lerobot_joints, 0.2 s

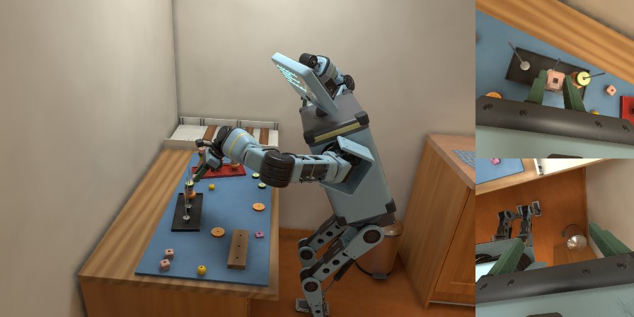R joints 88 119 -9 134 -37 115 -142, 157 -396 1195, 0 0 -100, 1 -100 0, 110. L joints 136 45 -104 107 -112 76 78, 604 244 1060, 59 12 -80, 22 -98 1, 28. Torso joints 419. Base. Camera 338 1461 1761, 8 -89 -45, -99 -10 2
{"right_j1.pos": 88.0, "right_j2.pos": 118.6, "right_j3.pos": -9.0, "right_j4.pos": 134.2, "right_j5.pos": -36.7, "right_j6.pos": 115.4, "right_j7.pos": -142.2, "right_grip.pos": 100, "left_j1.pos": 136.4, "left_j2.pos": 45.3, "left_j3.pos": -104.3, "left_j4.pos": 107.0, "left_j5.pos": -111.7, "left_j6.pos": 76.2, "left_j7.pos": 77.6, "left_grip.pos": 25, "t1.pos": 419.0, "forward.pos": 0.0, "left.pos": 0.0, "turn_left.pos": 0.0}

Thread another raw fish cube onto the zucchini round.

{"right_j1.pos": 88.0, "right_j2.pos": 118.7, "right_j3.pos": -8.9, "right_j4.pos": 134.1, "right_j5.pos": -36.6, "right_j6.pos": 115.4, "right_j7.pos": -142.3, "right_grip.pos": 100, "left_j1.pos": 138.0, "left_j2.pos": 39.2, "left_j3.pos": -102.5, "left_j4.pos": 103.3, "left_j5.pos": -108.4, "left_j6.pos": 77.0, "left_j7.pos": 76.3, "left_grip.pos": 23, "t1.pos": 418.4, "forward.pos": -0.1, "left.pos": 0.0, "turn_left.pos": 0.0}
